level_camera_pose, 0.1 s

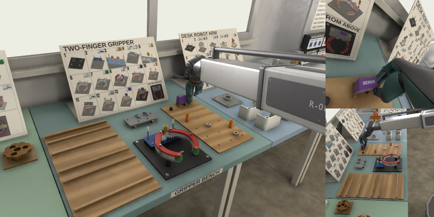R 143 493 997, 0 100 1, 12 -1 99, 12, tips 15 34 122, 23 62 122, 7 61 123, -9 31 79, -18 32 70. Base. Camera 510, 2 48 88, 100 -5 0
R536623499500600501512499599012t500500500i500500500m500500500r500500500l500500500 B500500500

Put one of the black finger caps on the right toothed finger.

R536623499500600501512500599014t500498500
